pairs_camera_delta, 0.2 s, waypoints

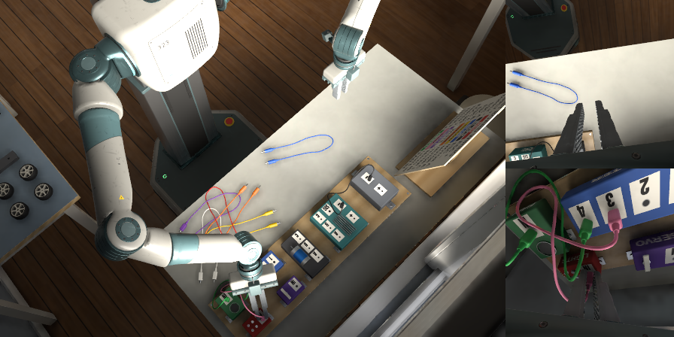R 26 426 1476, 18 83 52, 97 -22 3, 12. L 273 -241 1574, 8 38 92, 73 -65 21, 22. Base. Camera 1589, -7 -38 -92

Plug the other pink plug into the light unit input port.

R: position x=+0 y=+0 z=+0 grip=+10 | L: position x=+0 y=+0 z=+0 | base forward=+0 left=+0 turn_left=+0.0
